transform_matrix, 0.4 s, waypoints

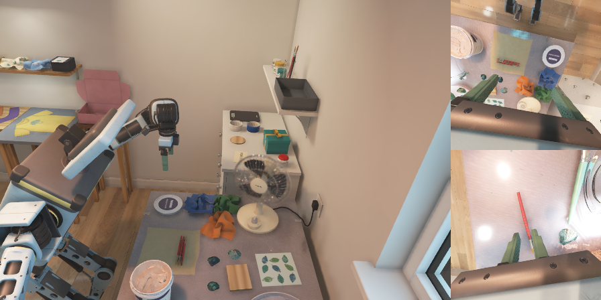R 464 -524 52, -1 -1 -100, 92 40 -1, 24. L 461 105 407, 0 0 -100, 0 100 0, 110. Base. Camera 683 -988 1129, 1 86 -52, 100 3 6
right matrix: -0.397 0.918 -0.007 0.464 0.918 0.397 -0.005 -0.524 -0.002 -0.009 -1.000 0.052; gripper: 0.024
left matrix: -1.000 0.001 0.000 0.461 0.001 1.000 -0.002 0.105 0.000 -0.002 -1.000 0.407; gripper: 0.110
base: 0.000 0.000 0.000

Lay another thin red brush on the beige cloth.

right matrix: -0.392 0.920 -0.002 0.464 0.920 0.392 -0.006 -0.522 -0.005 -0.004 -1.000 0.042
left matrix: -1.000 0.000 0.000 0.461 0.000 1.000 0.000 0.105 0.000 0.000 -1.000 0.406
